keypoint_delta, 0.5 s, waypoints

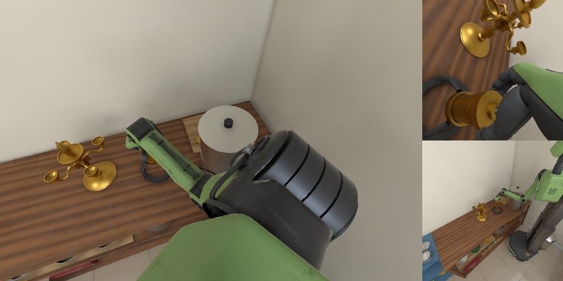R -282 642 403, 22 91 36, -97 19 11, 63, tips 15 6 125, 24 84 126, 6 84 125, -10 41 62. Base. Camera 846, 0 83 56, 100 0 0

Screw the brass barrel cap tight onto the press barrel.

R503491550468520374523513437t501510500i499494500m500494499r500501496 B500500500
